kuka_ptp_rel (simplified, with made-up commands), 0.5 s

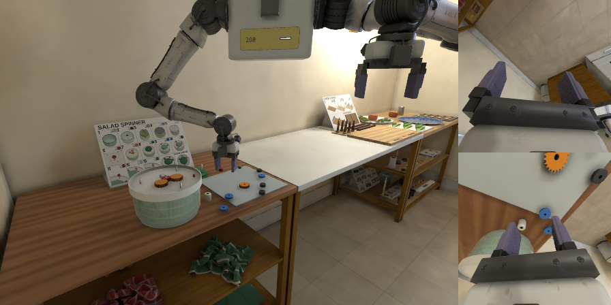R joints 14 42 -86 118 16 -78 92, 160 -152 126, 1 0 -100, 15 99 0, 57. L joints 59 56 -64 119 75 -98 58, 445 270 445, 0 0 -100, 0 100 0, 94. Torso joints 631. Base. Camera 1057 28 498, -93 -17 -32, -18 98 -1

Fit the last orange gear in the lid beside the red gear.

R: PTP_REL {A1 -6.12, A2 -10.18, A3 -3.95, A4 -11.00, A5 -8.79, A6 1.89, A7 4.86}
L: PTP_REL {A1 -0.07, A2 -0.04, A3 -0.04, A4 -0.03, A5 -0.08, A6 0.08, A7 0.00}
